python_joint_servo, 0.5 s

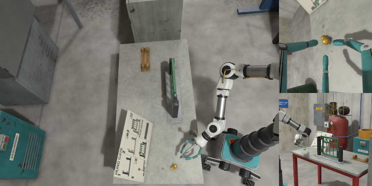R joints 58 12 -118 96 -12 -39 -92, 452 281 88, 44 67 -60, -34 -49 -80, 42, tips 0 -28 199, 24 14 199, -24 14 200. Torso joints 472. Base. Camera 480 508 1554, 26 -35 -90, -92 -37 -13
arm.servo_j([1.008, 0.205, -2.058, 1.670, -0.210, -0.686, -1.610])
arm.gripper.move(0.042)
arm.move_thumb(0.000, -0.028, 0.199)
arm.move_index(0.024, 0.014, 0.199)
arm.move_middle(-0.024, 0.014, 0.200)
torso.move(0.472)
base.move(0.000, 0.000, 0.000)

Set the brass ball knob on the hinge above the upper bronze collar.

arm.servo_j([1.025, 0.142, -2.087, 1.569, -0.136, -0.586, -1.639])
arm.move_thumb(0.000, -0.027, 0.200)
arm.move_index(0.023, 0.013, 0.200)
